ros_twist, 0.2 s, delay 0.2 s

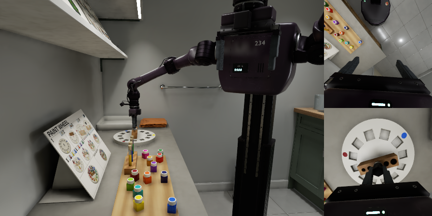R 77 -742 101, 0 1 -100, -84 -54 0, 26. L 490 82 486, 0 0 -100, 0 100 0, 110. Base. Camera 999 236 470, -77 -61 -18, -63 78 1

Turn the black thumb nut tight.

right_twist: {linear: {x: 0.005, y: -0.002, z: 0.000}, angular: {x: 0.00, y: 0.03, z: -0.48}}
right_gripper: {position: 0.000}
left_twist: {linear: {x: 0.000, y: 0.000, z: 0.000}, angular: {x: 0.00, y: 0.00, z: 0.00}}
left_gripper: {position: 0.110}
cmd_vel: {linear: {x: 0.000, y: 0.000}, angular: {z: 0.00}}
